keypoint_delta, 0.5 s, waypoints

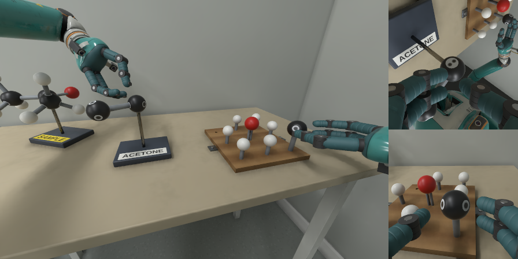R 255 133 290, -41 20 89, 91 0 41, 52, tips 0 -35 145, 12 34 147, -12 34 146. L -171 46 355, 70 59 -41, 67 -73 10, 12, tips 0 15 145, 12 -14 147, -12 -14 147. Base. Head 2 24. Camera 1031, 0 40 91, 100 0 0

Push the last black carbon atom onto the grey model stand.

R492505522509499503490499495t500505500i500495500m500495500 L500500500503497501497503500t500500500i500500500m500500500
